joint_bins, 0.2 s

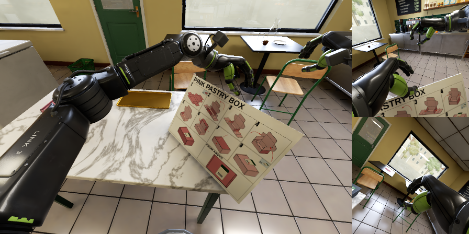R joints 96 82 -72 114 50 -51 48, 545 -402 373, 64 -5 -77, 77 -6 64, 29, tips 15 25 125, 24 68 125, 6 69 126, -10 40 66, -22 39 60. L joints 94 2 -78 60 118 -48 5, 508 -216 301, -33 -51 -79, -59 77 -25, 36, tips 15 -21 125, 23 -72 125, 6 -72 125, -10 -40 66, -21 -39 59. Torso joints 376. Base. Camera 105 -2 549, 72 1 -69, 1 -100 0

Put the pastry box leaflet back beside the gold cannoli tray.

128 128 128 128 128 128 128 76 128 128 128 128 128 128 128 128 128 128 128 128 128 128 128 128 128 128 127 128 128 127 95 128 128 128 128 128 128 128 128 128 128 128 128 128 128 128 128 128 128 128
